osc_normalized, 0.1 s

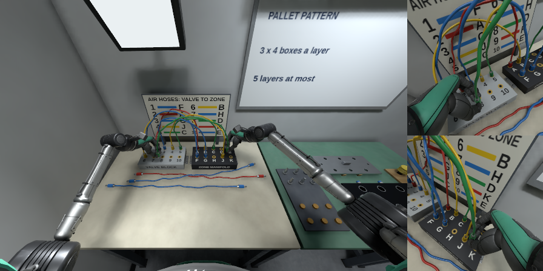R 568 -124 124, -8 35 -93, 98 22 0, 8, tips 14 33 125, 25 55 126, 6 57 125, -10 43 56, -22 41 51. L 541 230 111, -3 -35 -94, -100 8 0, 9, tips 15 -34 124, 24 -58 125, 6 -57 125, -10 -42 56, -22 -42 51. Base. Head 0 40. Camera 90 0 617, 76 0 -65, 0 -100 0

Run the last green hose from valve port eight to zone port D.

[0.097, 0.013, -0.018, 0.006, -0.002, 0.002, 1.00, -0.007, 0.004, -0.004, 0.005, 0.008, 0.004, -0.003, -0.017, -0.009, 0.000, 0.000, 0.000, 0.000, 0.000, 0.000, 0.044, -0.002, -0.019, -0.017, 0.002, 0.005, 1.00, 0.000, 0.000, 0.000, 0.000, 0.000, 0.000, 0.000, 0.000, 0.000, 0.000, 0.000, 0.000, 0.000, 0.000, 0.000, 0.000, 0.000, 0.000, 0.000, 0.000]
